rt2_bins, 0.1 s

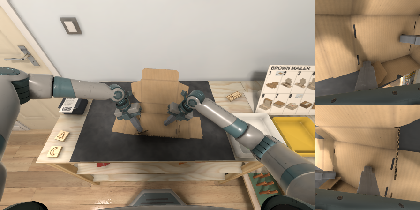R 543 -61 16, 5 47 -88, -10 -87 -48, 0. L 498 89 25, -25 -36 -90, 0 -93 38, 0. Base. Head -1 52. Camera 129 -1 715, 62 -1 -79, -2 -100 0

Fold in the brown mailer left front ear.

0 128 128 128 128 128 128 255 128 127 141 128 124 128 255 128 128 128 128 128
